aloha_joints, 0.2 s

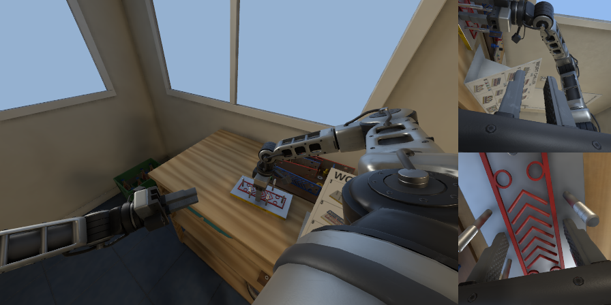R joints 65 84 -97 102 -101 59 3, 332 -444 810, 0 0 -100, -31 95 0, 68. L joints 90 8 -130 84 -131 -51 118, 361 -157 999, -31 -95 1, -10 4 99, 25. Torso joints 441. Base. Camera 105 -58 1329, 60 -54 -59, -67 -75 0
[1.571, 0.138, -2.272, 1.465, -2.289, -0.889, 2.052, 0.23, 1.132, 1.462, -1.701, 1.783, -1.756, 1.026, 0.059, 0.62, 0.441, 0.000, 0.000, 0.000]

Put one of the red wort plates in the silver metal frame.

[1.540, 0.172, -2.214, 1.478, -2.359, -0.845, 1.743, 0.22, 1.148, 1.486, -1.683, 1.808, -1.747, 1.060, 0.054, 0.62, 0.441, 0.000, 0.000, 0.000]
